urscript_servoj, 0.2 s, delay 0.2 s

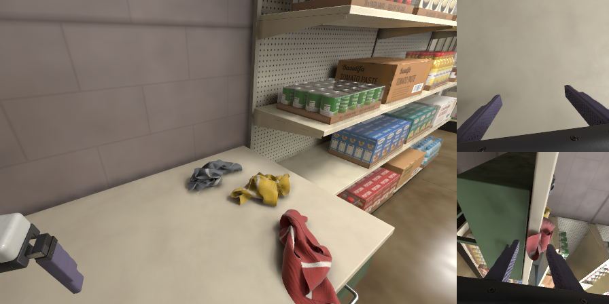R joints 15 51 -94 115 -76 -84 24, 380 -200 811, 100 4 -6, 6 3 100, 55. L joints 66 71 -44 136 87 -108 74, 361 308 1012, 25 7 -97, 27 -96 0, 128. Torso joints 355. Base. Head 0 27. Camera 162 0 1354, 89 0 -45, 0 -100 0
servoj([0.2682, 0.8893, -1.6487, 2.0066, -1.3274, -1.4668, 0.4217]) # right
rq_move(145) # right
servoj([1.1511, 1.2431, -0.7595, 2.3752, 1.5119, -1.8927, 1.2967]) # left
rq_move(0) # left
set_torso([0.355])
set_base([0.000, 0.000, 0.0000])
set_head([0.0001, 0.4705])

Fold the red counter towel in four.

servoj([0.2849, 0.8823, -1.6378, 1.9847, -1.3211, -1.4430, 0.4386]) # right
set_base([0.000, 0.000, -0.0002])
